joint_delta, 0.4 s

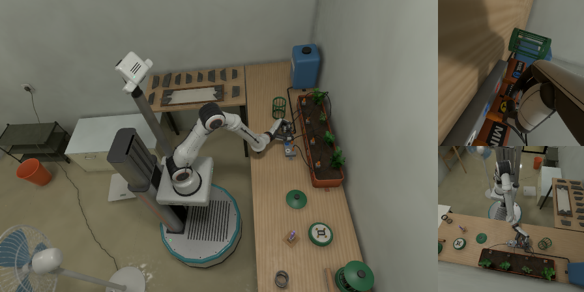R joints -29 35 119 -6 -56 -51, 674 372 67, 92 9 -38, -9 100 1, 0, tips 24 52 154, 26 77 156, 9 64 89, -14 60 80, -31 59 73. Torso joints 477. Base. Camera 503 -638 1402, -18 55 -81, 98 10 -14

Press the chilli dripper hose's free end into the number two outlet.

R500517497509482502500t504526487i505475485m500499500r500500500l501500500 B500500500
